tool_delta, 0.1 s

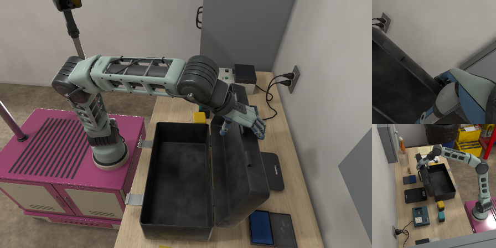R 161 468 427, 12 99 0, 99 -12 -4, 81, tips 13 -10 103, 18 89 104, 3 90 105, -11 90 102, -23 87 86. Camera 772, 1 72 70, 100 -2 0

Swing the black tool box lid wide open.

R500502501501500500500t500501500i500500500m500500500r500500500l500500500
